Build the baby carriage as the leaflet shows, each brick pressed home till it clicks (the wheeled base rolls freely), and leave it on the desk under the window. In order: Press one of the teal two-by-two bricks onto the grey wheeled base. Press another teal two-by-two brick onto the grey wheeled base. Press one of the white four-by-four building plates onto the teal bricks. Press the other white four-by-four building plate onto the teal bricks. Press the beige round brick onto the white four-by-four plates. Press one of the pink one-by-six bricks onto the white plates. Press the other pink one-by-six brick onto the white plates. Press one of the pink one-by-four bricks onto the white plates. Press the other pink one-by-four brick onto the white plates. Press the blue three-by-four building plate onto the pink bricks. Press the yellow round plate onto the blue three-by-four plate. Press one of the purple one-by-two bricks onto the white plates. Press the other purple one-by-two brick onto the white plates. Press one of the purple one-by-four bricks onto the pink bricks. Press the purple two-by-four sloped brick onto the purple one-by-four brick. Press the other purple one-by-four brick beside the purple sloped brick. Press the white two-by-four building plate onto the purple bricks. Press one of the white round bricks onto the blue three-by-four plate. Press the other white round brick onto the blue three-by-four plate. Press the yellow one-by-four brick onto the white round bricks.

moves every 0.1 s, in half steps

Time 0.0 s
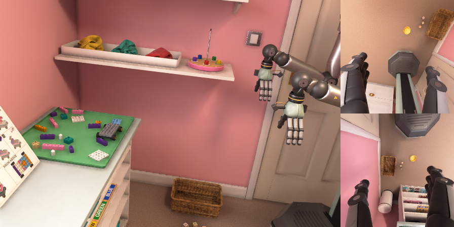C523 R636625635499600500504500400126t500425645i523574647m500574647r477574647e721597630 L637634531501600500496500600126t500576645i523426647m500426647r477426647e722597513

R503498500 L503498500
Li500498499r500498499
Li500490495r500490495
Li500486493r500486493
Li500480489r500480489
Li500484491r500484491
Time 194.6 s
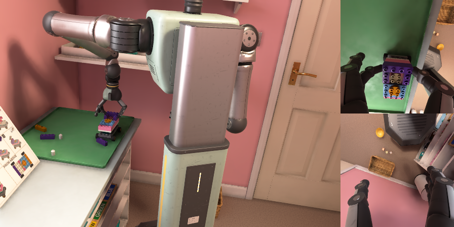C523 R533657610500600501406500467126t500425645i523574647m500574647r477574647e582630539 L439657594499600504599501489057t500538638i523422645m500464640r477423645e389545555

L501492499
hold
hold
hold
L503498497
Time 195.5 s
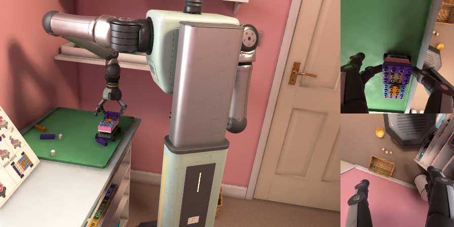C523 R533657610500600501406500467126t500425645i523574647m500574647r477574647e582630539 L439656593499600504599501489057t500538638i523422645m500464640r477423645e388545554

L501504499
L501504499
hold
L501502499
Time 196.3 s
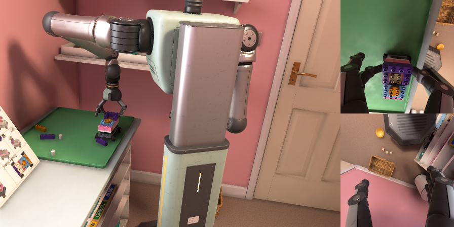C523 R534657610500600501406500467126t500425645i523574647m500574647r477574647e582630539 L439657593499600504599501489057t500538638i523422645m500464640r477423645e389545554

L501498499
L501496499
L501494499
L503492497
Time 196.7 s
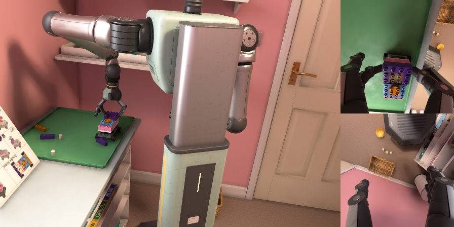C523 R533657610500600501406500467126t500425645i523574647m500574647r477574647e582630539 L439656593499600504599501489057t500538638i523422645m500464640r477423645e388545554

hold
L501496499
hold
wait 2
L501498496
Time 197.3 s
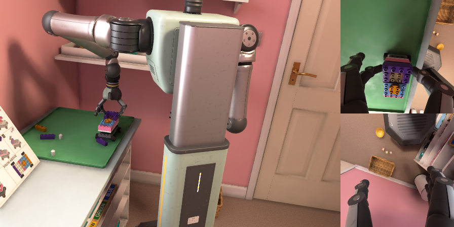C523 R533657610500600501406500467126t500425645i523574647m500574647r477574647e582630539 L439656593499600504599501489057t500538638i523422645m500464640r477423645e388545554

L501500496
L501504499
L501506499
L501504499
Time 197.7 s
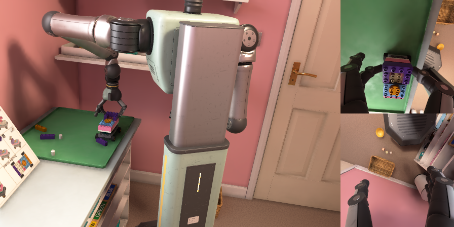C523 R533657610500600501406500467126t500425645i523574647m500574647r477574647e582630539 L439657593499600504599501489057t500538638i523422645m500464640r477423645e388545554

L501502499
L501502499
hold
hold
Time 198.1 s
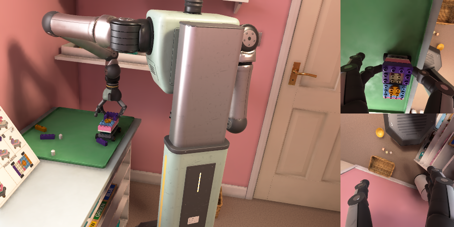C523 R534657610500600501406500467126t500425645i523574647m500574647r477574647e582629539 L439657593499600504599501489057t500538638i523422645m500464640r477423645e388545554

L501500499
L503496497
L503494497
L501492499
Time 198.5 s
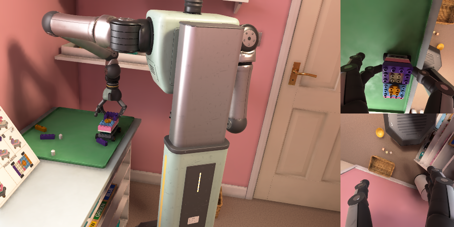C523 R533657610500600501406500467126t500425645i523574647m500574647r477574647e582630539 L439657593499600504599501489057t500538638i523422645m500464640r477423645e388545554

hold
hold
hold
hold
L501498499497502500500
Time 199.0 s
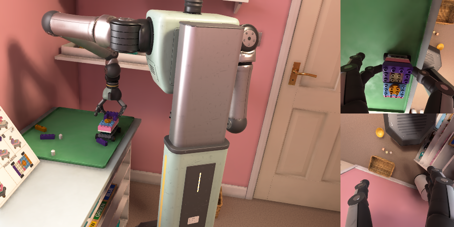C523 R533657610500600501406500467126t500425645i523574647m500574647r477574647e582630539 L439656593499600504599501489057t500538638i523422645m500464640r477423645e388545554

L503500497
L503500497499500501500
L501500496
hold
